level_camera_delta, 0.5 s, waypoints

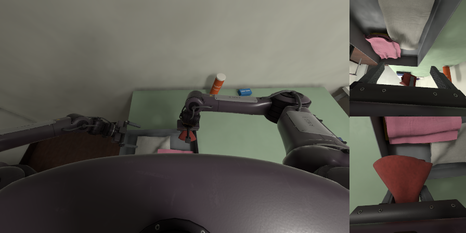R 68 649 251, 0 100 10, -100 0 1, 44. L -217 644 212, 74 67 -1, 1 0 100, 110. Base. Head 0 62. Camera 842, 0 88 47, 100 0 0

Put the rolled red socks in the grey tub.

R497529498499497500499 L500500500500500500500 B500500500
